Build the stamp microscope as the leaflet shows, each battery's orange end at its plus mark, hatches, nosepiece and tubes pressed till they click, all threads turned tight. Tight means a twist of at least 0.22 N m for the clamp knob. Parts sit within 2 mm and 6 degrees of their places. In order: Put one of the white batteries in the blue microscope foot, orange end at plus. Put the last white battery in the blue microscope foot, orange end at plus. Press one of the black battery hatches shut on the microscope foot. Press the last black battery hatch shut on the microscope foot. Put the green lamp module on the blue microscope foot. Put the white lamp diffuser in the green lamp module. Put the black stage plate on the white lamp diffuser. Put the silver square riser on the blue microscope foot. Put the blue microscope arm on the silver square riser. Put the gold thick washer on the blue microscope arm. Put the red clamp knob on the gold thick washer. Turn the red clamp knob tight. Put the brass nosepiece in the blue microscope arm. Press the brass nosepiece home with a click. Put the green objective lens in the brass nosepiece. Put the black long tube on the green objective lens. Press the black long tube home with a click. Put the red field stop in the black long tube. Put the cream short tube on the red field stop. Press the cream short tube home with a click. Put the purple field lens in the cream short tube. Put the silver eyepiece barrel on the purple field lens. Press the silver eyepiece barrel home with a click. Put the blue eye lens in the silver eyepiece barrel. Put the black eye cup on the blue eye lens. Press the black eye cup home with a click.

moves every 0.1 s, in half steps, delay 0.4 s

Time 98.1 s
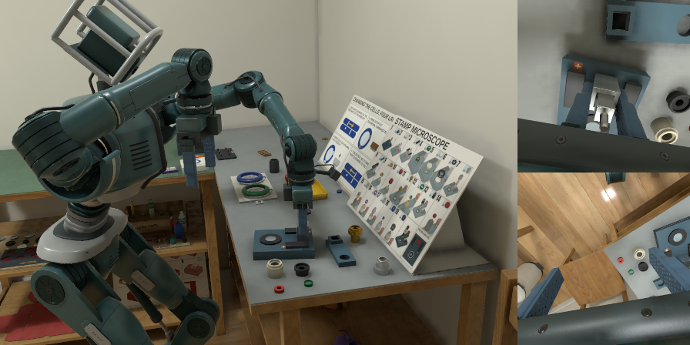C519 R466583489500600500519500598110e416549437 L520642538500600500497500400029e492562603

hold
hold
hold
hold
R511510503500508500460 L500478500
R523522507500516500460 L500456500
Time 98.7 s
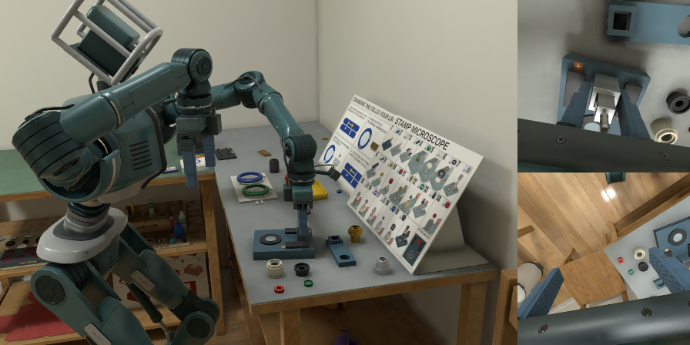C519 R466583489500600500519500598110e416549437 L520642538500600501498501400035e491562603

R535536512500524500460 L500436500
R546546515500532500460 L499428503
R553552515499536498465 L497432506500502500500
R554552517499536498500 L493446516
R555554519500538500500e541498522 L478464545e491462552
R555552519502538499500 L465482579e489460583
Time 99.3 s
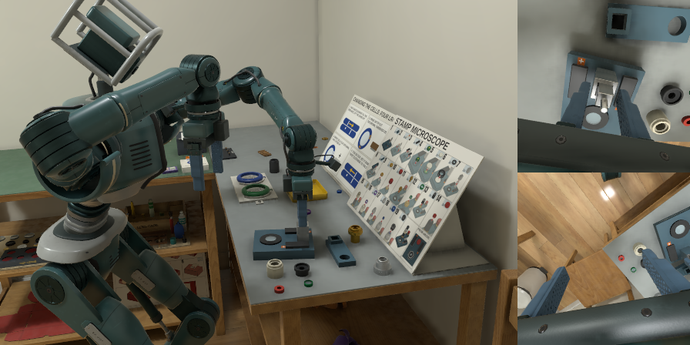C519 R470587491500600500529500596090e420549438 L520634538500600500498500400035e491558604

R555552519501538497500 L457490597
R554552517499538498500 L454494599
R554554517499538498500 L452496603
R554554517499538498500 L453496605e466484604
R554554517499538498500 L454496604e460488602
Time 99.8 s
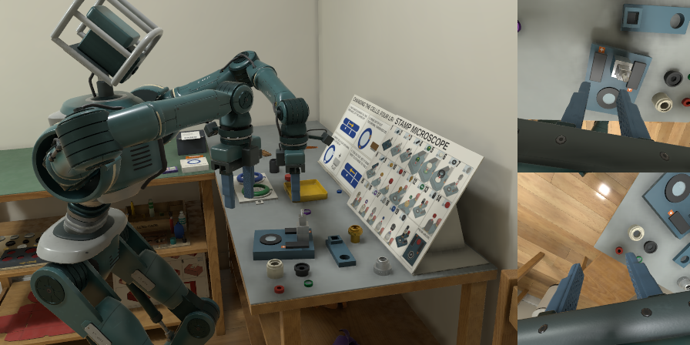C519 R485602495499600500560500580055e431550444 L516621548500600500497500400035e488548616

R555552519501538497500 L454496604e453496602
R554550517501536497500 L453496605
R549546515501532497500 L452496603
R535534512499524498500 L456496598
R520522507500514500500 L461496591e440546591
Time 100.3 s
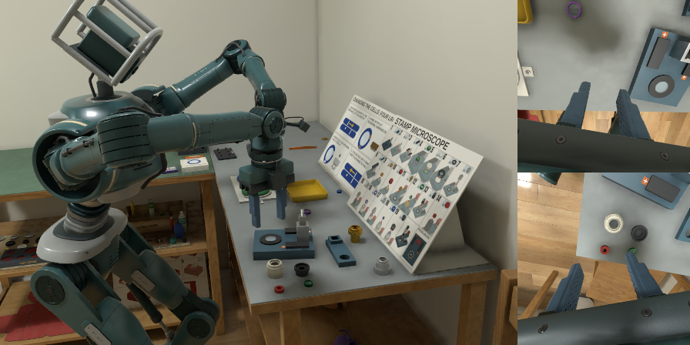C519 R500616499499600500585501553055e444553451 L504620575500600500497500400035e481543644

R511510503502508499500 L471498568502500499500e454544567
R505504501 L481500543
L492500521
L495500512
R500500500
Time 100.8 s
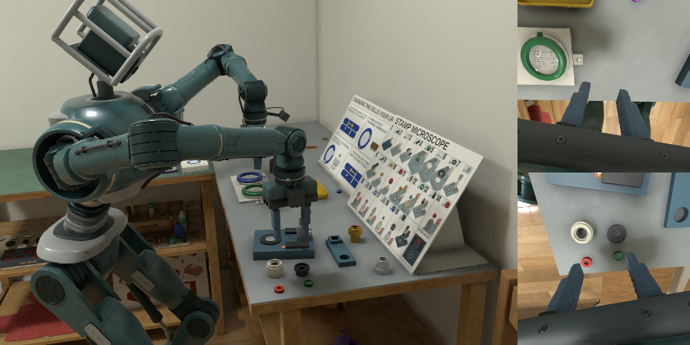C519 R511626503500600500595500530055e453557458 L492618602500600499497499400035e466550671

hold
hold
B500502499
B500506496
B500512492
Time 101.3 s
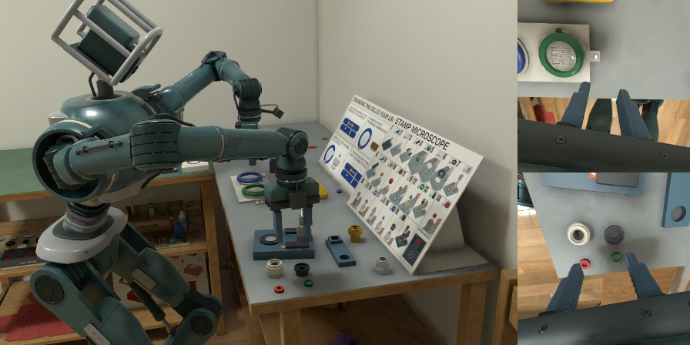C519 R512627503500600501596500528055e453558459 L489618608500600500497500400035e461554677

B500519489
B500525485
B499530483
B499533481
B500534480
B500534479
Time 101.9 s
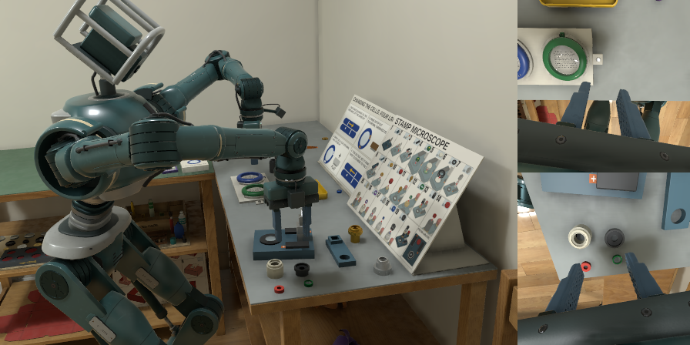C519 R511627505500600501596499526055e452558462 L491618611500600500495500400035e464554681

B500533479
B500531481
B500527484
B500522487
B500516490
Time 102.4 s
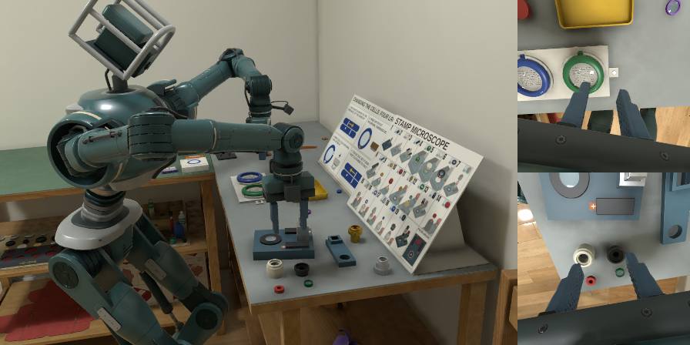C519 R510627514500600501598500519055e448558475 L498618621500600500488500401035e476554692

B500509494
hold
hold
R514506504
R530514512
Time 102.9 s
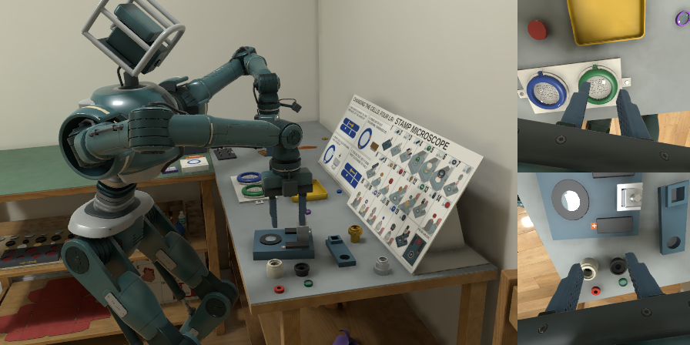C519 R510627521500600500599500514055e445558485 L503618628500600500482500402035e486554701

R551524519
R564532522
R576538527
R579538528
R576536527499500498500
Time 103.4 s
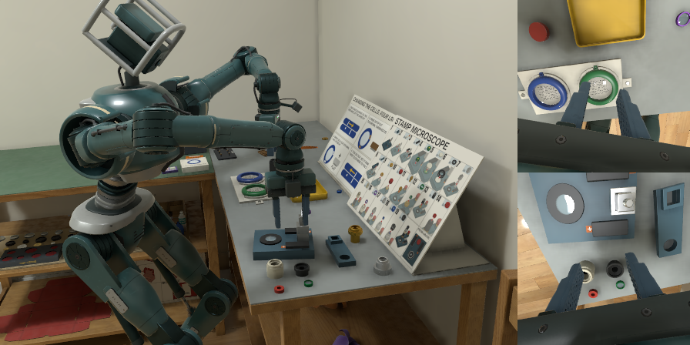C519 R513628522500600501599500513055e448559488 L504618628500600500482500402035e486554701

R568532525
R550522517
R531514510
R516508504
R508504502
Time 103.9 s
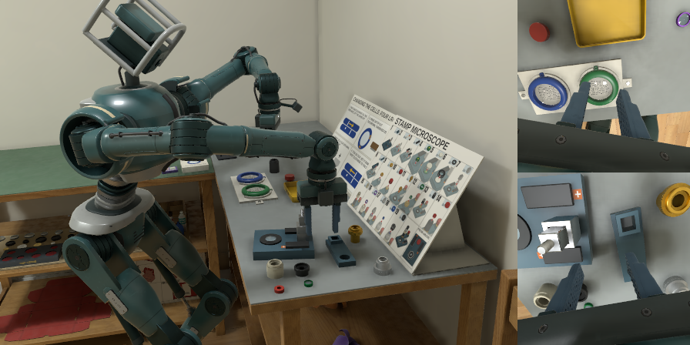C519 R532638528500600501599500513055e463569505 L504618628500600500482500402035e487554701

hold
hold
hold
R501512502
R501524506500498500500
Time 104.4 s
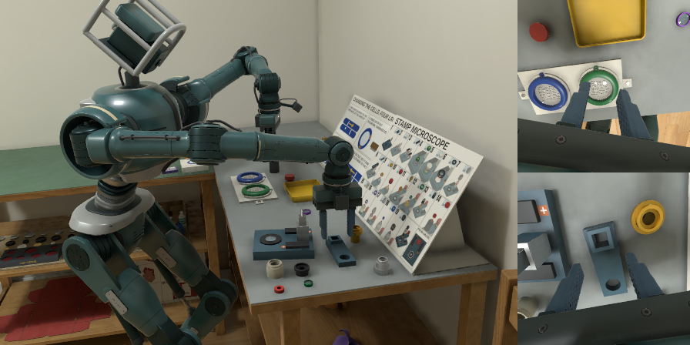C519 R540641531500600500599500513055e468575515 L504618628500600500482500402035e487554701

R501536506
R499536503
R500530500
R500522500
R500512500
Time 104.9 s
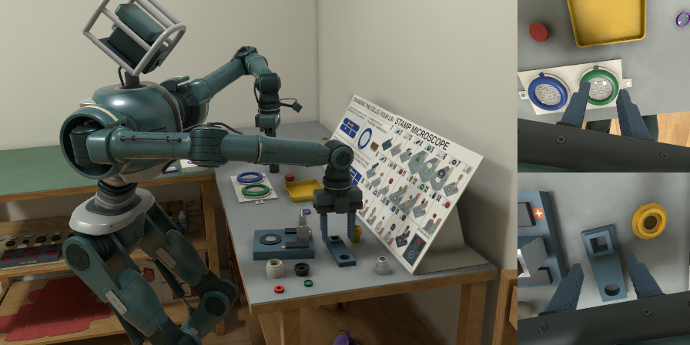C519 R541645532500600500599500514055e468576516 L504618628500600500482500402035e486554701

R500508500
hold
hold
hold
R500496500
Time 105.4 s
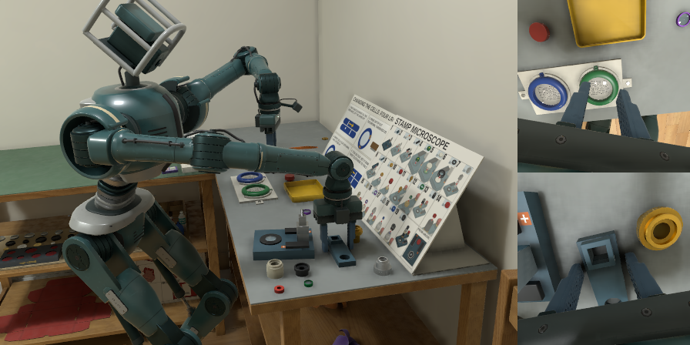C519 R541651532500600500599500514055e469580517 L504618628500600500482500402035e486554701

hold
R502496499
hold
R500500500
hold
R500500500500500500478
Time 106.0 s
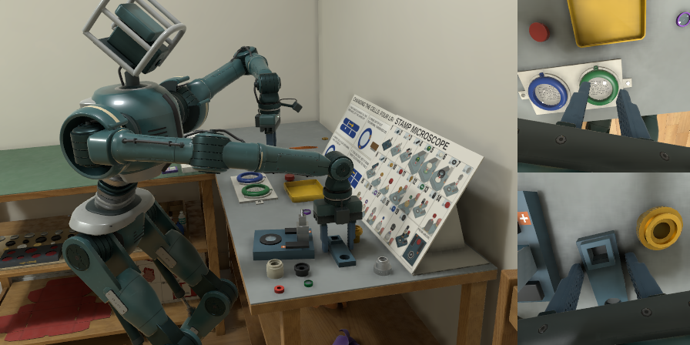C519 R541651532500600500599500514055e469580517 L504618628500600500482500402035e486554701

R500500500
hold
hold
hold
hold
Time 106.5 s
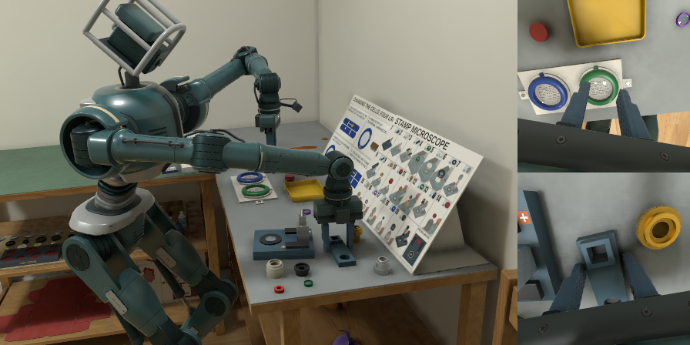C519 R541651532500600500599500514044e469580517 L504618628500600500482500402035e486554701

R500480500
R500456500
R497428499500504500500
R496410500500510500500
R490410503500522500500
R482428506500532500500
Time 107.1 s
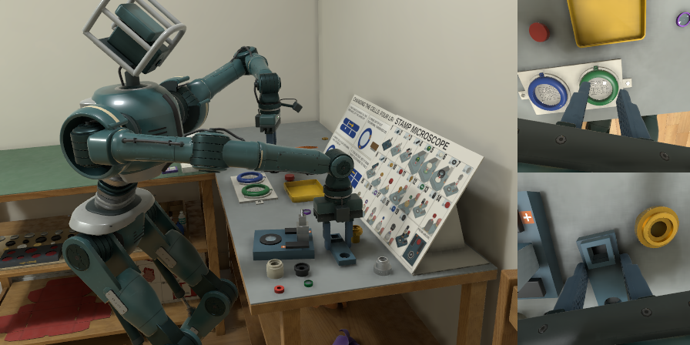C519 R541648532500600501599500514041e469580517 L504618628500600500482500402035e486554701

R480458505500536500500e487462482
R481478504500538500500e489472486
R481488504500538500500e489478486
R480490505500538500500
R480490505500538500500
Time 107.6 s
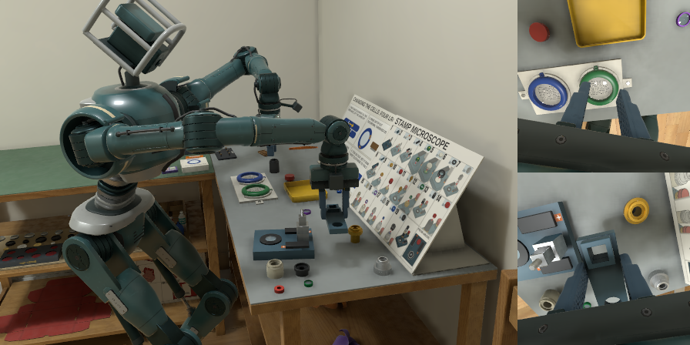C519 R538628533501600500600499496041e466568513 L504618628500600500482500402035e486554701

R480490505500538500500
R480492505500536500500
R480492505500536500500
R480490505500538500500
R480490505500538500500
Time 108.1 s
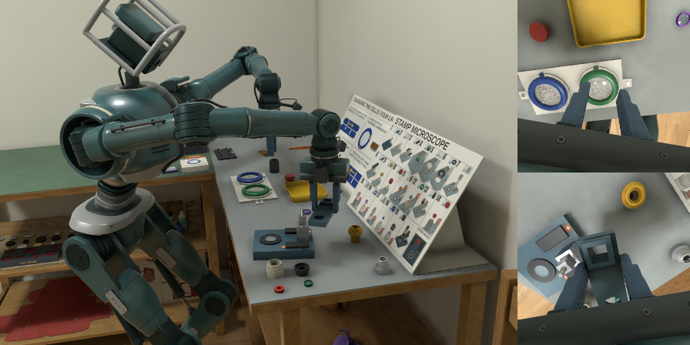C519 R533625534501600500592500461041e463561508 L504618628500600500482500402035e486554701

R481490504500538500500
R481490507500538500500
R481490507500536500500
R480490505500536500500
R480492505500538500500
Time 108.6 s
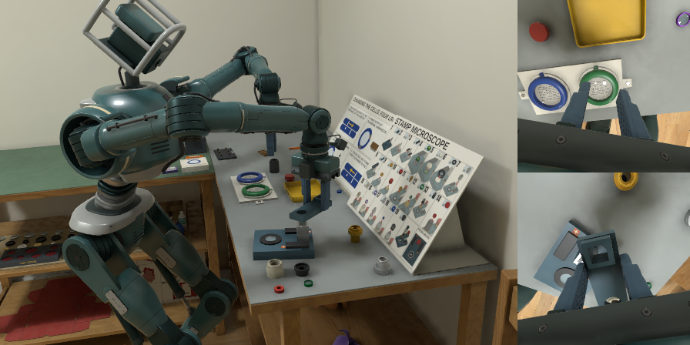C519 R527623535500600500573500432041e460557505 L504618628500600500482500402035e486554701

R480490505500538500500
R480490505500538500500e489478497
R480490505500538500500e488474500
R480490505500538500500e489480497
R481490504500536500500e488484495
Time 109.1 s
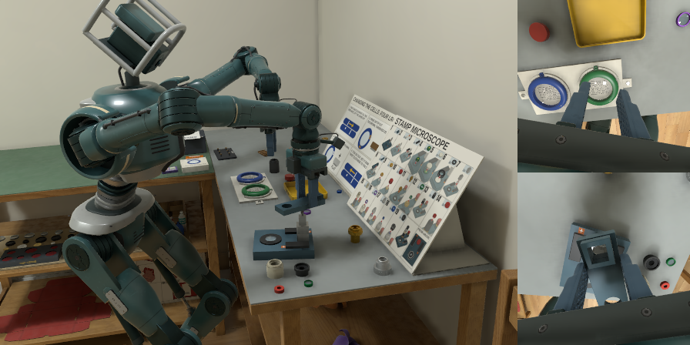C519 R522621537500600500545500411041e457553502 L504618628500600500482500402035e486554701

R481492504500534500500
R482494506500532500500
R489506504500522500500
R494518501500510500500
R497518499
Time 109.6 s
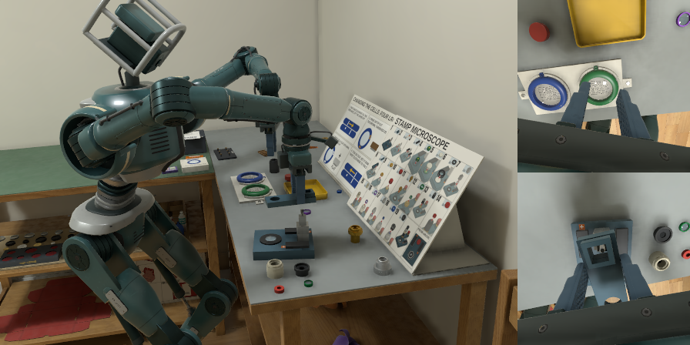C519 R517618538500600500512500401041e454548501 L504618628500600500482500402035e486554701

R500508500
R500502500
hold
R500500500500502500500
hold
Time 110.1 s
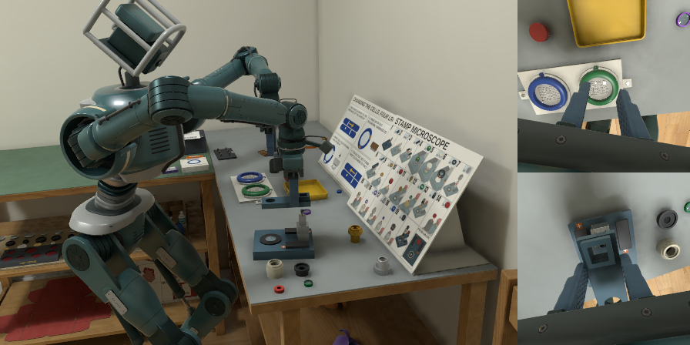C519 R514621539500600500498500400041e453547501 L504618628500600500482500402035e486554701

hold
R495508499501500502500
R492518498
R495528499501500502500
R498530501
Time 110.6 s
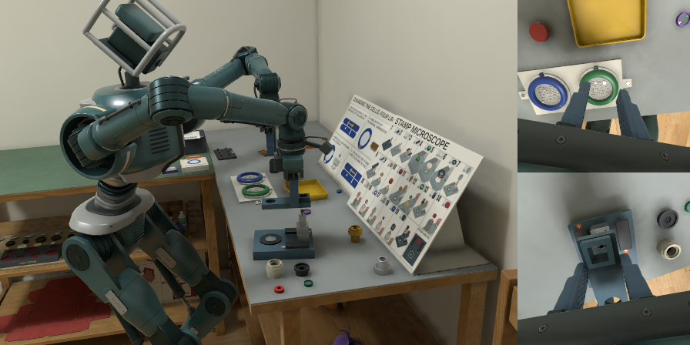C519 R514621539500600500497500400041e453547501 L504618628500600500482500402035e486554701

R500526500
R500518500
R500508500
R500504500
hold
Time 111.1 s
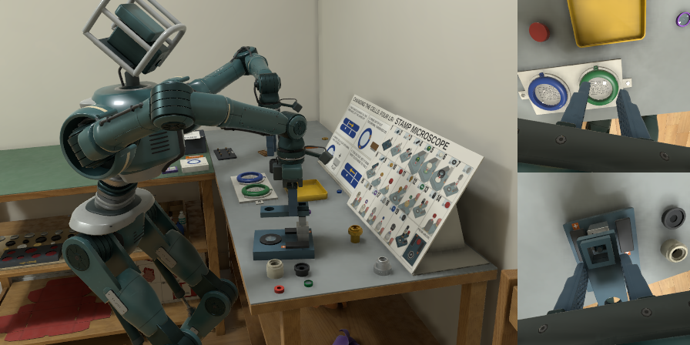C519 R513627539499600501497501400041e454550500 L504618628500600500482500402035e486554701

hold
R501500502
R503496501
R501496502
hold
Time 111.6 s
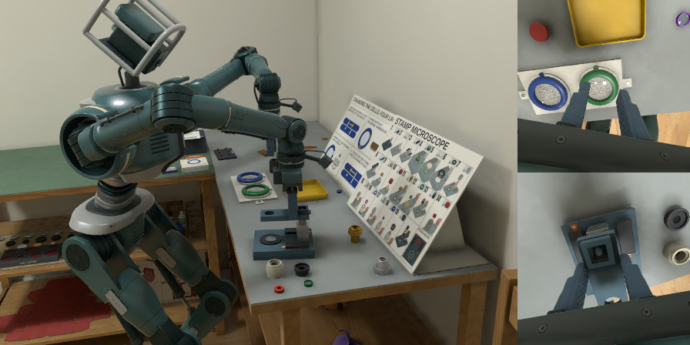C519 R513630539499600501497501400041e454551500 L504618628500600500482500402035e486554701

R499496503
hold
R498498501
R497498499
R499498498
R502498499
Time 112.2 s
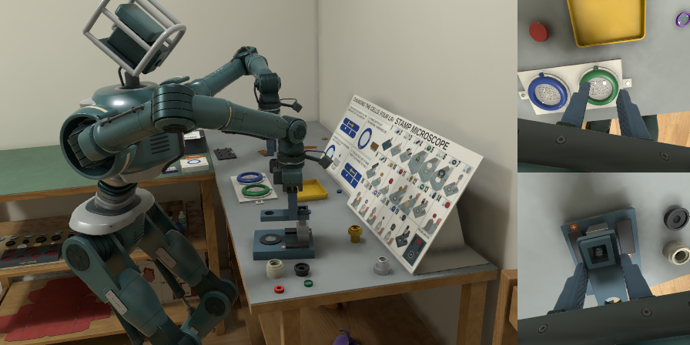C519 R513629539499600500497500400041e454551500 L504618628500600500482500402035e486554701

R503500501
hold
hold
R500500500
hold
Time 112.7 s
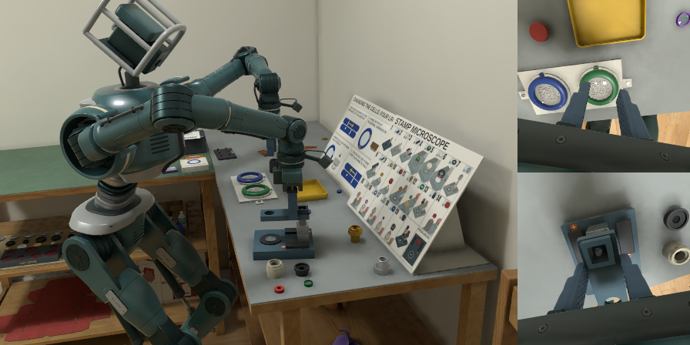C519 R513629539499600501497501400041e454551500 L504618628500600500482500402035e486554701

hold
R500510500
R500518500
R500520500
R500516500
R500510500
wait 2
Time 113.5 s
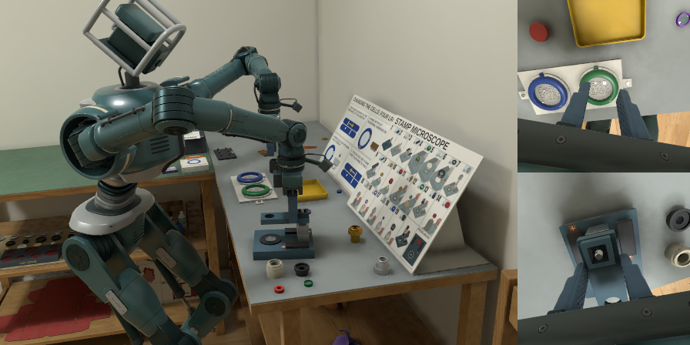C519 R513632539499600501497501400041e455552500 L504618628500600500482500402035e486554701

hold
R500500500500500500510
R500500500500500500506
hold
hold
hold
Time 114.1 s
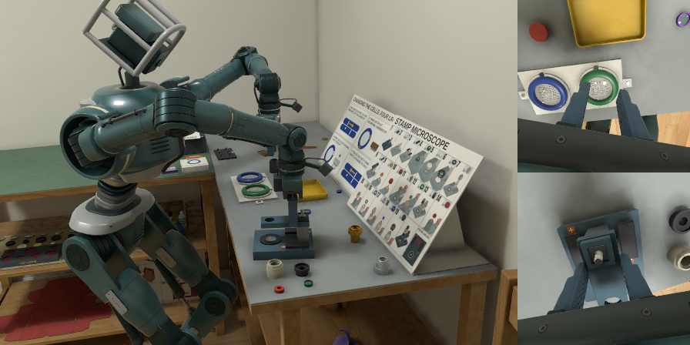C519 R513634539499600501497501400041e455553500 L504618628500600500482500402035e486554701

hold
R498482501 L505502516499494503500
R498460501 L511506535501486506500
R495436496 L517510557501478509500
R485428486e471458489 L522512573500470512500e466554545
R457448467 L525512583501466513500
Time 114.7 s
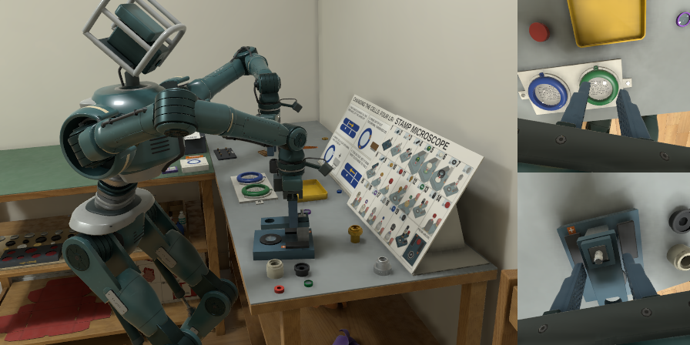C519 R513634539499600501497501400047e455553500 L504618628500600500482500402035e486554701

R431478446 L526512587500466516500
R419496437 L526512584499466514500
R418498435 L526514584499466514500
R417496438 L526514584496466514500
R415498434e410520434 L528512583496464514500
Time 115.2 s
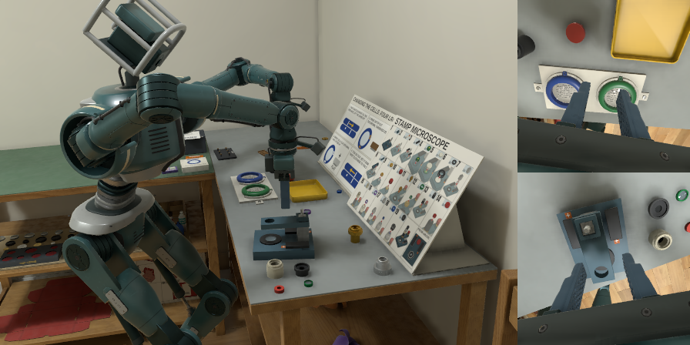C519 R507620534500600501498501400047e448545496 L510621646490599499507500400035e479565711

R415498434e408532438 L528512583496464514500
R418498435e406544444 L528512583494466513500
R419496437e401552449 L528512583493466511500
R416498436 L530512582493466511500
R420498438 L532512581493466511500
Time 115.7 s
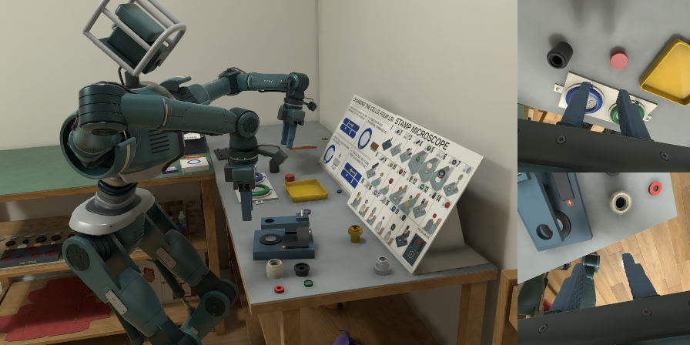C519 R484619517500600501498501400047e426545479 L517624669478597491539500408035e469575718

R431498446e413562479 L530512578493466511500
R448498459e437552488 L526512568493472509500
R468500473e463528496 L522508552495472508500
R485500486 L515504529506452515500
R491500493 L505502509520428526500
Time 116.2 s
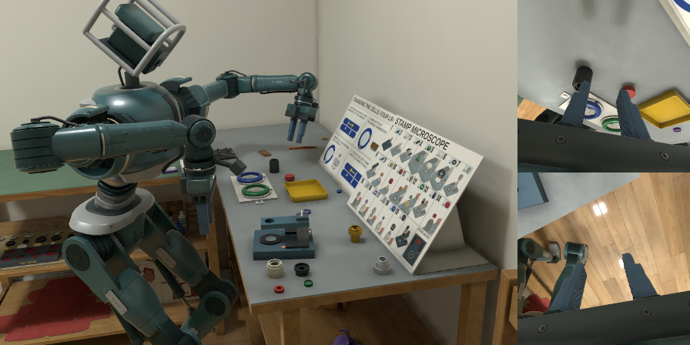C519 R462618501501600501498501400047e398558467 L525628691472593475566500425035e466578720

R495500496 L502500499525416531500
L502498499525414531500
L500498500525414531500
L500500500525414531500
L500500500526414533500
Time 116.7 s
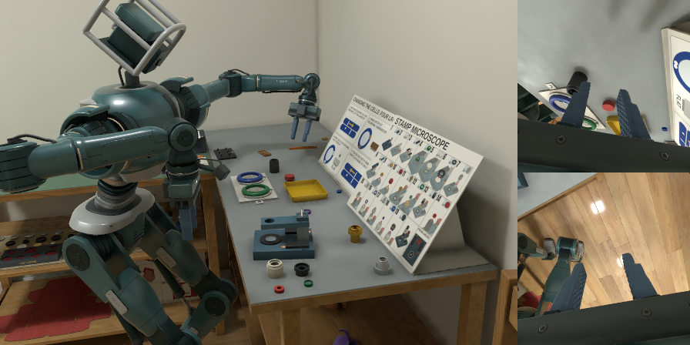C519 R456618496500600500498500400047e388566465 L529629700472590468592516464035e469577719

L500500500526414533500
L500500500525414531500
L500500500525414531500
L500500500525414531500
L500500500523420528500
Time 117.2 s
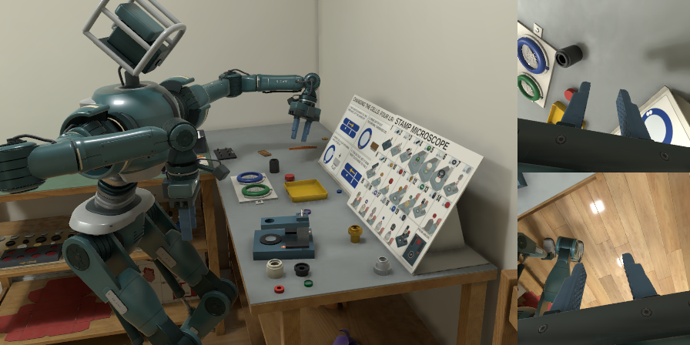C519 R456618496500600500498500400047e387566465 L529629700472590468579541546035e469577719

L505502509515444514500
L509504520508472498500
L516508535504484486500
L522508545505484481500
L525510555506480478500
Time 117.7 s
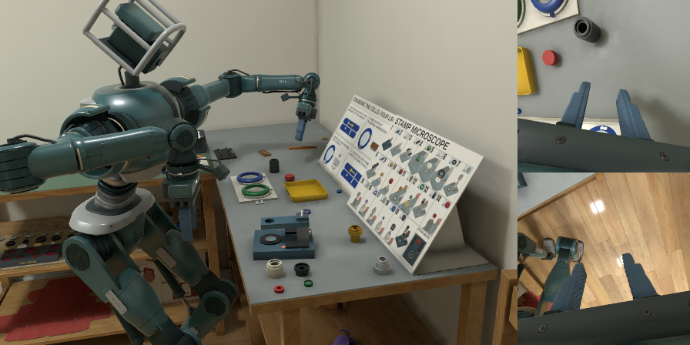C519 R456618496500600500498500400047e388566465 L529629700473591468513537592035e469577719

L526510556507478477500
L527510558509476476500
L527510558509476476500
L528510560512476477500e475520505
L527508558512476477500e480520505
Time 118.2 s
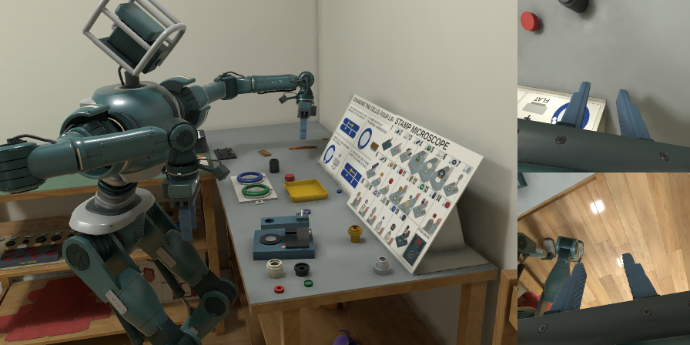C519 R456618496500600500498500400047e388566465 L534631712493595469500532595035e464579721

L526508559513476478500e481518504
L527508561513476478500
L525510562516474479500
L525508562516474479500
L525506562516474479500
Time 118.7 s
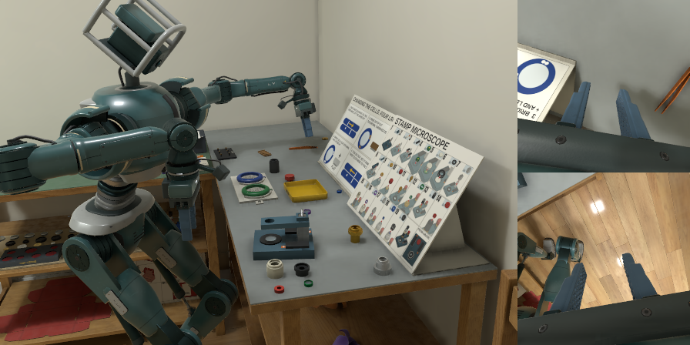C519 R456618496500600500498500400047e387567465 L542634727519596479485524596035e458584723

L524506565517472481500
L523508563518472483500
L523508563518472483500
L523506563520472483500
L521506564520472483500
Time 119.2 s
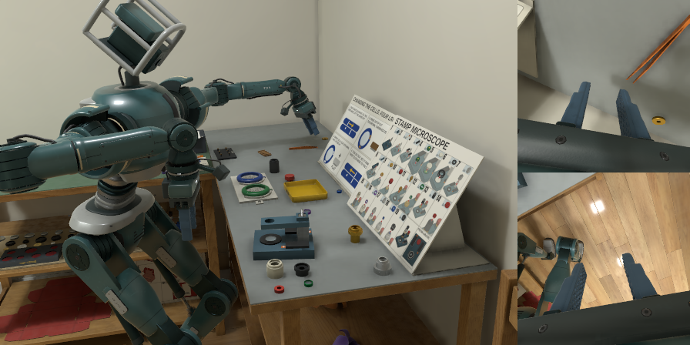C519 R456618496500600500498500400047e388566465 L549636744540592499466516593035e455586724

L521504564520472483500
L520504565520472486500
L519506563521470488500
L519506563521470488500
L518504559521472488500
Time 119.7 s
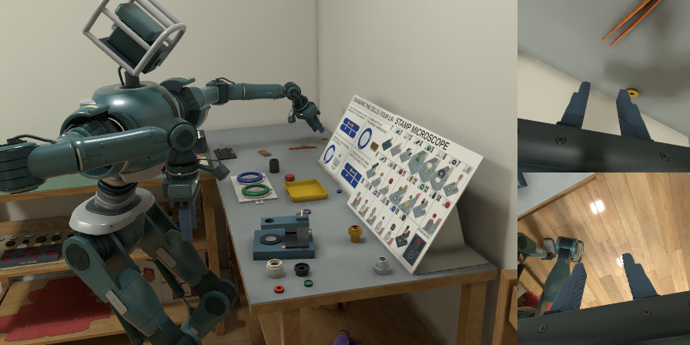C519 R456618496500600500498500400047e388566465 L555638761551582526445508583035e456585724

L514504552517476490500
L510508536513484495500e538498482
Re502504499 L505510520508490498500e523506489
L502508508
R500500500500502500500 L500506504502498499500
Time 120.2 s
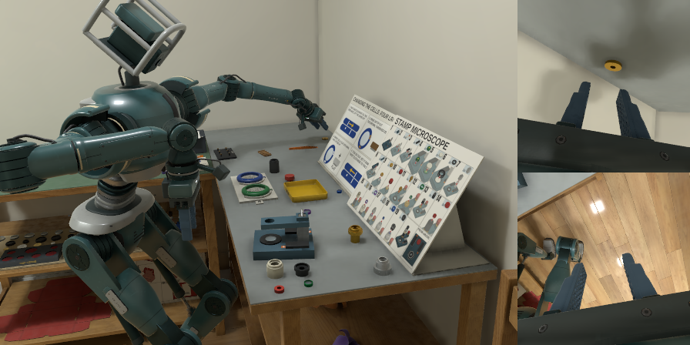C519 R456618496500600500498500400047e388566465 L560639777550568553426502568035e465580721

hold
hold
hold
hold
hold
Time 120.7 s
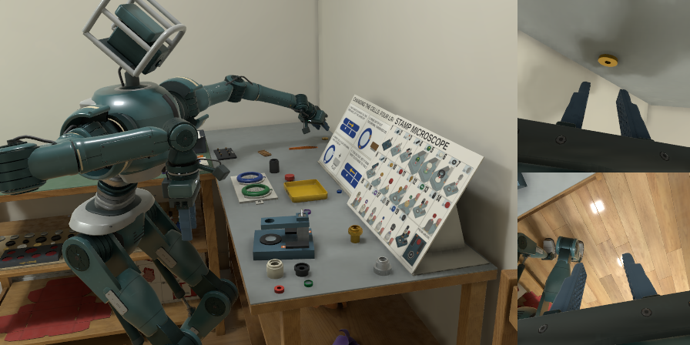C519 R456618496500600500497500400047e388567465 L562640781548564559422500563035e471581718

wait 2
L506512506
L511524510
L511536510
L507540508
L503534505
L502524503
L501514502500498500500
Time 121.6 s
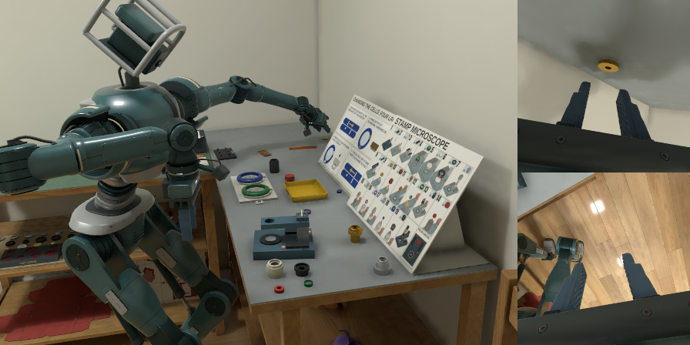C519 R456618496500600500497500400047e388567465 L563644783548564559422500563035e475581716

L500506500
hold
hold
hold
L500502500
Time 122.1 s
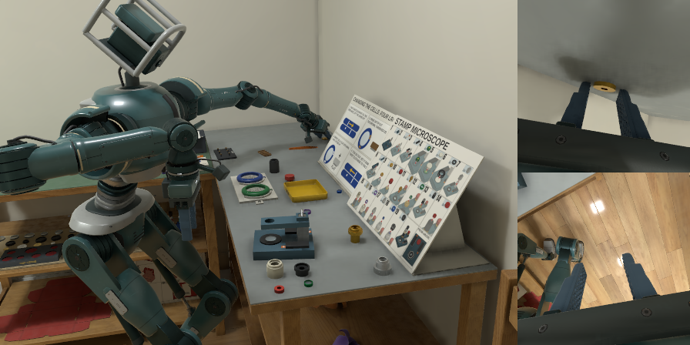C519 R456618496500600500497500400047e388567465 L564651784548564560422500562035e481586711

hold
hold
hold
hold
L500502500500500500488
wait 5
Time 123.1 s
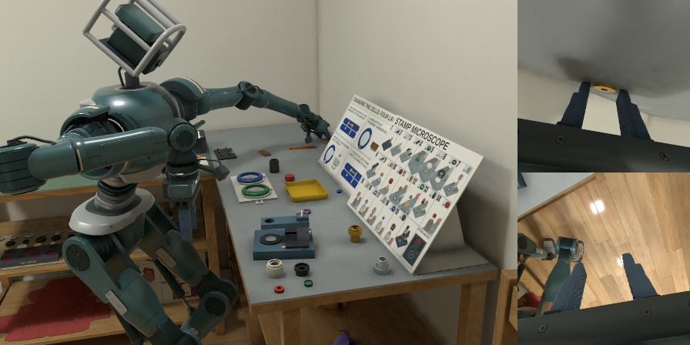C519 R456618496500600500497500400047e388567465 L564651784547564560422500562031e481586711

L499482498
L499458494500502500500
L491442473500510500500
L487440447500518500500
L484454421500526500500
L481472400500532500500e401510537
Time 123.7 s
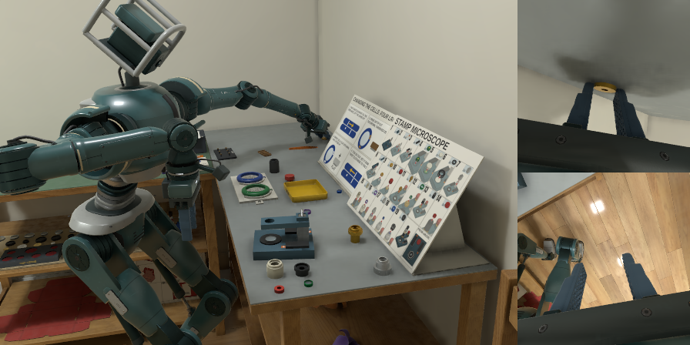C519 R456618496500600500497500400047e388567465 L564650783548564560422500562027e480585712

L478484388499536498500e414508527
L476488384500538500500e422506518
L476490384500538500500e433508512
L475490382500538500500e444506507
L473492384500538500500e449504504
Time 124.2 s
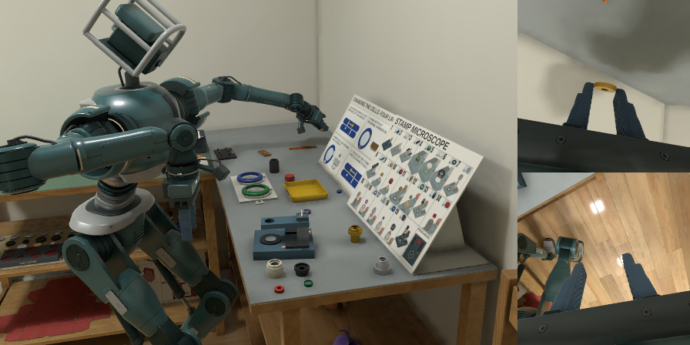C519 R456618496500600500497500400047e388567465 L560638767557565550434500575027e458582723

L472492382500538500500e457502502
L475492382498538501500e462498502
L474492381498538501500e472496500
L472494382499538503500e475496501
L472492382500538500500
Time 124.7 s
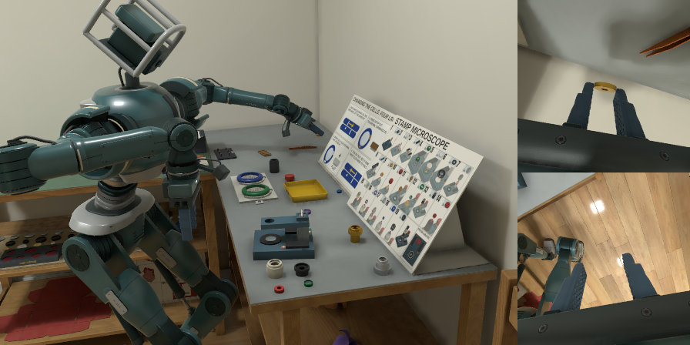C519 R456618496500600500497500400047e388567465 L553634736571564528463500593027e440584727

L472492382500538500500
L472492382499538503500
L474492381499538503500
L474492381500538500500
L475490382500538500500e525498499
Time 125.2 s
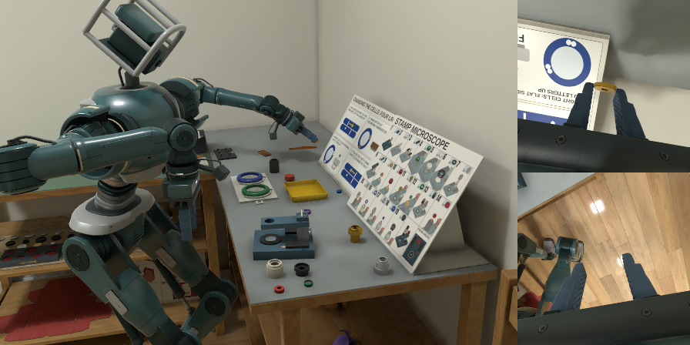C519 R456618496500600500497500400047e388567465 L545631705577564503497500600027e433583727

L477490381498538501500e534504499
L480492379498536501500
L481490381500536500500
L481490381500538500500
L483490380498538501500
